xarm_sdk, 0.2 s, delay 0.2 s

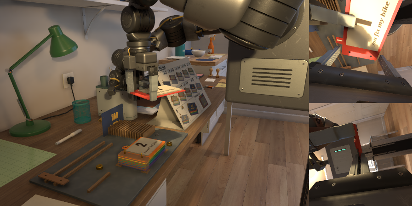R 409 20 233, -92 38 0, 0 -1 -100, 5. L 400 102 239, 0 -1 -100, -92 39 0, 110. Base. Camera 9 701 422, 48 -83 -29, -87 -49 -2
right.set_servo_cartesian([409.0, 20.2, 233.3, -90.2, 0.3, 67.7])
right.set_gripper_position(36)
left.set_servo_cartesian([400.3, 101.6, 239.3, -179.9, -0.5, -112.8])
left.set_gripper_position(850)
base.move(0.0, 0.0, 0.0)

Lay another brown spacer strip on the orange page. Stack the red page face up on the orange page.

right.set_servo_cartesian([408.5, 19.9, 233.6, -90.2, 0.2, 67.7])
right.set_gripper_position(0)
left.set_servo_cartesian([399.7, 100.7, 239.5, -179.9, -0.5, -112.8])
left.set_gripper_position(680)
